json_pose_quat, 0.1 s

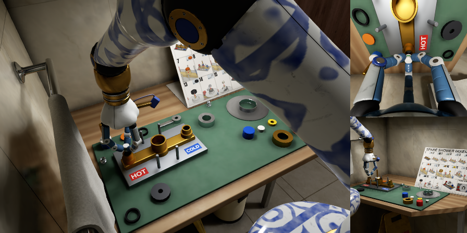R 555 219 97, 1 6 -100, -82 57 3, 13, tips 0 -15 146, 12 7 145, -12 7 146. Camera 76 300 566, 69 -34 -64, -48 -87 -6
{"arm": {"position": [0.555, 0.219, 0.097], "rotation": [0.017, -0.463, 0.886, 0.027], "gripper": 0.013, "thumb": [0.000, -0.015, 0.146], "index": [0.012, 0.007, 0.145], "middle": [-0.012, 0.007, 0.146]}}

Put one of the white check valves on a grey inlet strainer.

{"arm": {"position": [0.555, 0.219, 0.093], "gripper": 0.000, "thumb": [0.000, -0.009, 0.143], "index": [0.004, 0.003, 0.140], "middle": [-0.003, 0.002, 0.141]}}
